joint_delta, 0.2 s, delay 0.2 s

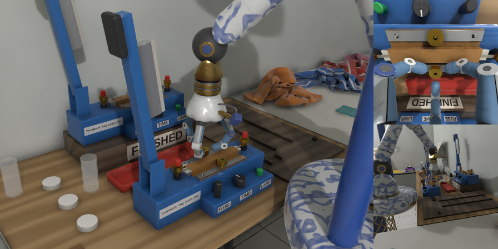R joints -48 21 19 117 -10 43 -23, 232 356 87, 0 0 -100, -11 99 0, 35, tips 0 -25 132, 22 13 133, -22 12 133. Torso joints 469. Base. Camera -539 471 528, 90 -8 -43, -8 -100 3

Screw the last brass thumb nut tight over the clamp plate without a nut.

R499501500499500501501492t500504500i496497500m505498500 B500500500
